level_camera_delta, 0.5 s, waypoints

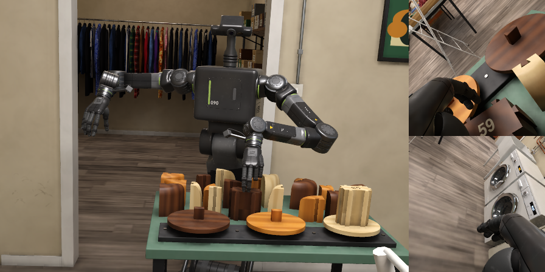R -406 362 1796, 0 100 0, -29 0 -96, 96, tips 15 -12 123, 21 106 124, 4 106 125, -13 107 122, -28 104 102. L 179 493 1582, 0 100 0, 11 0 99, 68, tips 15 -5 124, 23 -89 126, 6 -88 126, -10 -40 66, -22 -39 59. Base. Camera 623, 1 20 98, 100 -5 0

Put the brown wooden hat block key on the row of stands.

R501500500t500500500i500500500m500500500r500500500l500500500 L500538500500500500486t500492500i500504500m500510500r500500500l500500499 B500500500
